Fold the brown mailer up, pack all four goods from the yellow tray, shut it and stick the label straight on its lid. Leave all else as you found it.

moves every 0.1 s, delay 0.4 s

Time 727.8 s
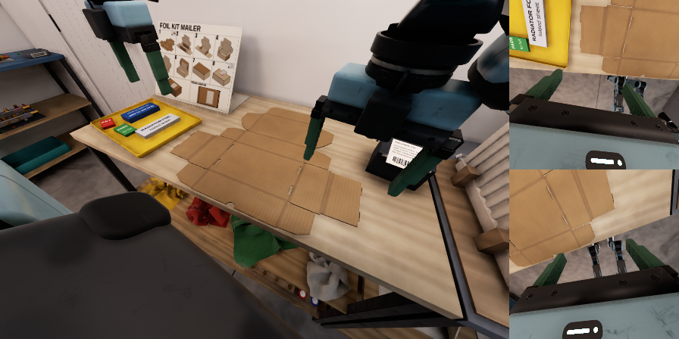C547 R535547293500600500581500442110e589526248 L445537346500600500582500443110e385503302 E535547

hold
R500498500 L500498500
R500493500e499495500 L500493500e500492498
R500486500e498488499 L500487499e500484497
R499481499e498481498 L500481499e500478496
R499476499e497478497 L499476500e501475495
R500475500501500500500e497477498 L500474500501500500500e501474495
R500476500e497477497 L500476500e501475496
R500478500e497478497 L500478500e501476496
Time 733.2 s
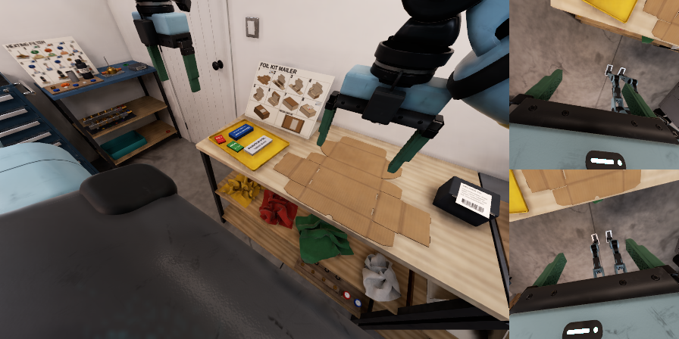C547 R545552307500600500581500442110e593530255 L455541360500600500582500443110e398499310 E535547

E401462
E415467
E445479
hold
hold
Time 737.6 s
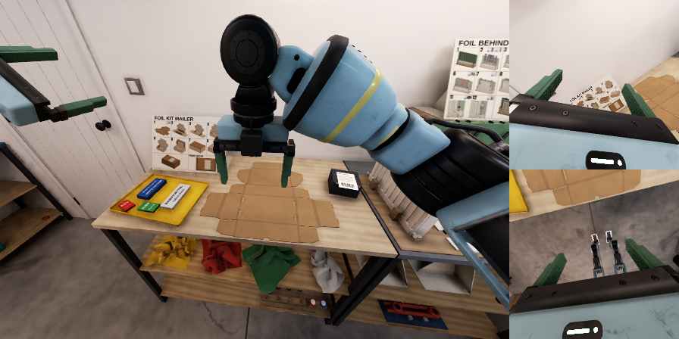C535 R500556317500600500600500491110e567535296 L411511350540494592564574477110e356536234 E505535

L524499488533502530500
L528504486532502531500
L532509484532503531500
L535515483532505531500e502514515
L536521482532506531500e503510516
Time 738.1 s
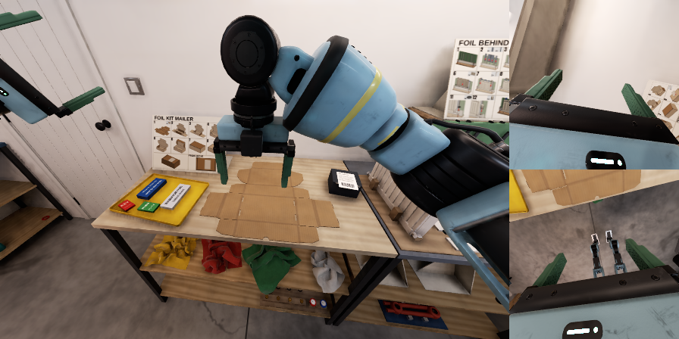C535 R500556317500600500600500491110e567535296 L418504345556467576510594533110e355543236 E505535

L536525482533507530500e503507515
L536531482532508530500e504507516
L534533482532508530500e504505515
L531539483531509529500e505504516
L528541485530511529500e506503518
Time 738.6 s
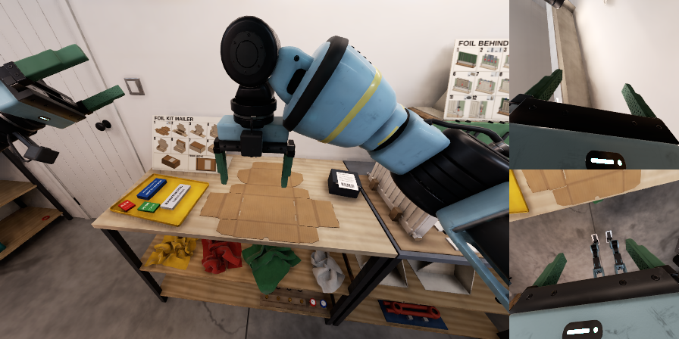C535 R500557317500600500600500491110e567535296 L437511336582469549470550581110e356550244 E505535

L523543487529512529500e506501517
L519545489528513528500e505500515
L514546490527514527500e507499517
L509545493526514527500e506498515
L504543496525514526500e507495515
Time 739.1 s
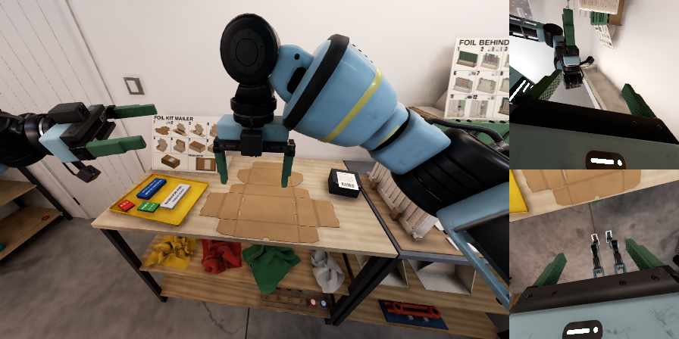C535 R500556317500600500600500491110e567535296 L454531327598500521479477595110e359553253 E505535

L500542498523515526500e507495515
L495539501521515525500e507494514
L492537503519514525500e507494513
L488532505518514524500e507491512
L486529506516514523500e506492511
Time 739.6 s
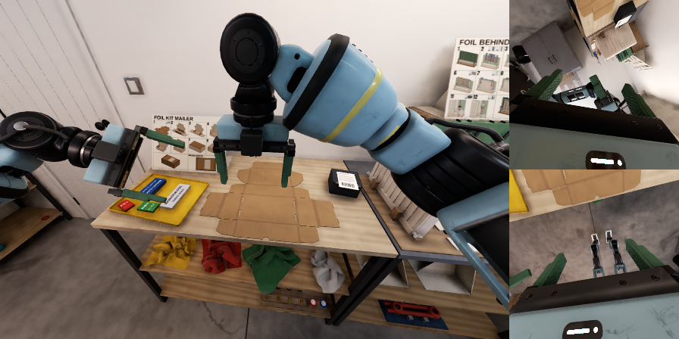C535 R500556317500600500600500491110e567535296 L460556323590542506526434571110e362552261 E505535

L484525508514513522500e506493510
L483520509513512521500e506493509
L482516510512512520500e505492508
L481515510510511519500e505493508
L482511510509509518500e505493507
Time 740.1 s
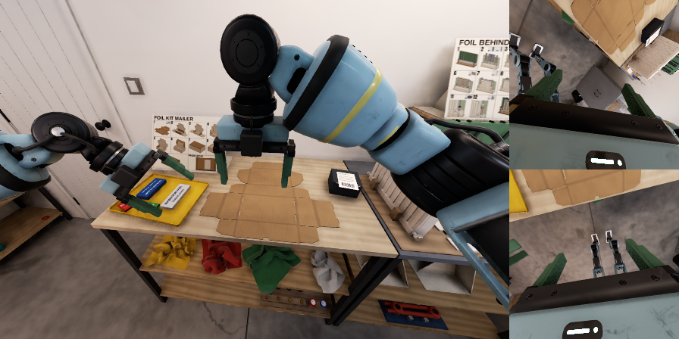C535 R500556317500600500600500491110e567535296 L454574325564577504571438533110e366548267 E505535

L483507509509508517500e505493506
L484506508507508515500e504494505
L485504508505507513500e504494505
L487502508505505512500e503495504
L489501506504504510500e503495503
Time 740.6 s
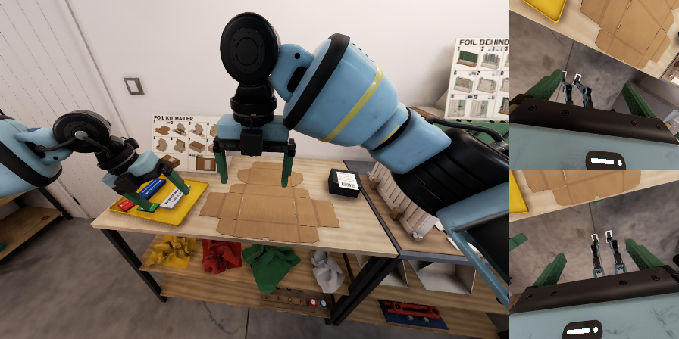C535 R500556317500600501600500491110e567535296 L444582331534593512593465506110e369545272 E505535

L491500505503504508500
L492500504503503507500
L494502503502502505500
L497499502
L499499500500500501500
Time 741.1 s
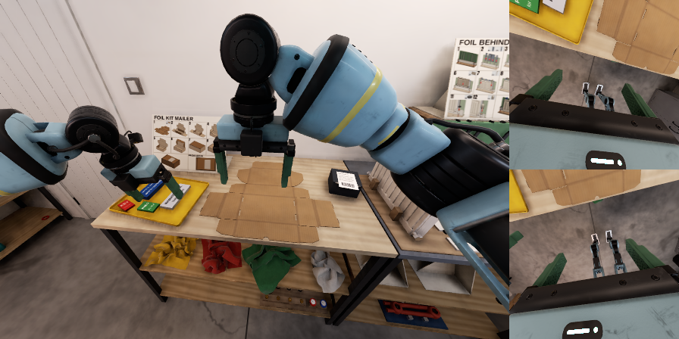C535 R500556317500600500600500491110e567535296 L436584335515597518599487492110e371542274 E505535

hold
hold
hold
hold
R499500502501499501500
